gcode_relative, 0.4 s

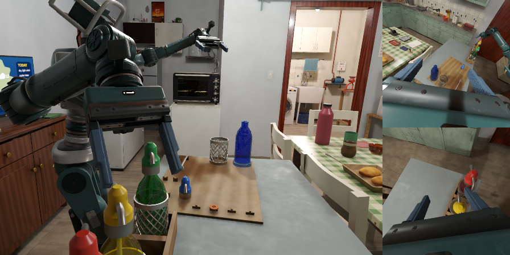R 95 -846 285, 11 -63 -77, -99 -17 0, 84. L 596 -9 499, -4 -93 -37, -100 4 0, 110. Base. Camera 37 -1167 421, 35 91 -23, 93 -36 2

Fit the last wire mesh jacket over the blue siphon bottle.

T1 G91 G1 X69.5 Y74.0 Z1.8 A5.7 B0.8 C2.1 S93.2
